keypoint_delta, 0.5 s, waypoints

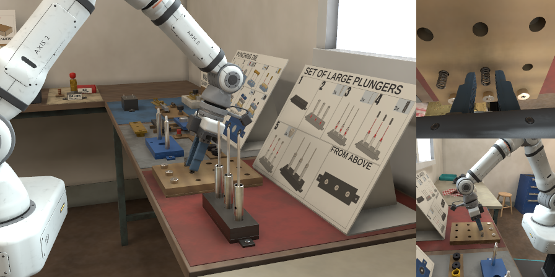R -42 353 1077, -36 93 -11, 29 0 -96, 24. Camera 392, 0 26 97, 100 2 0

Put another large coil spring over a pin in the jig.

R500500500507501477493500523
